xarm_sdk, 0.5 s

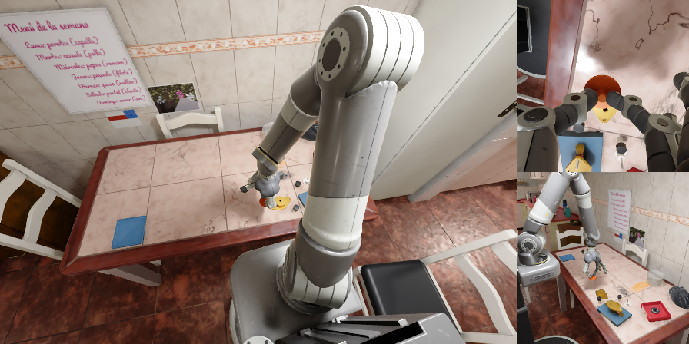R 401 -2 129, 0 0 -100, 99 12 0, 9, tips 0 -18 175, 30 95 176, 0 14 178, -30 95 177. Base. Camera 10 137 902, 56 -15 -82, -27 -96 0
arm.set_servo_cartesian([400.6, -2.5, 129.0, -179.9, -0.3, 96.9])
arm.set_gripper_position(50)
arm.move_thumb(0.0, -18.5, 175.4)
arm.move_index(30.3, 94.5, 176.1)
arm.move_middle(0.0, 13.7, 177.6)
arm.move_ring(-30.3, 94.7, 176.5)
base.move(0.0, 0.0, 0.0)

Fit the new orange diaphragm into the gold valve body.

arm.set_servo_cartesian([392.2, -129.3, 129.9, -179.9, 0.1, 96.8])
arm.set_gripper_position(0)
arm.move_thumb(0.0, -10.9, 172.6)
arm.move_index(30.3, 94.4, 176.2)
arm.move_middle(0.0, 2.9, 173.7)
arm.move_ring(-30.3, 94.3, 176.7)
